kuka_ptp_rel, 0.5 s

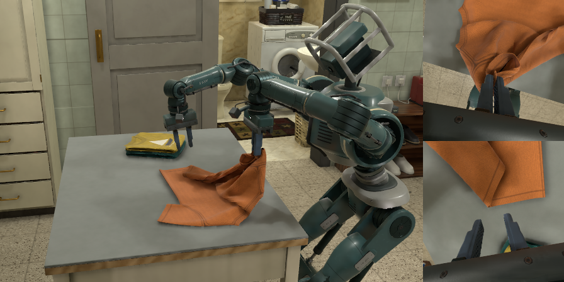R joints 111 11 -122 50 -53 92 -66, 573 -129 95, -15 -2 -99, 98 13 -15, 34. L joints 126 43 -103 108 -61 93 71, 395 162 178, 0 -1 -100, 13 -99 1, 4. Torso joints 262. Base. Camera 780 1412 709, -18 -92 -36, -98 19 1

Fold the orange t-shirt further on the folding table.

L: PTP_REL {A1 -0.89, A2 2.06, A3 -0.42, A4 7.48, A5 -1.29, A6 -3.17, A7 4.68}
L: GRIP(0.0)
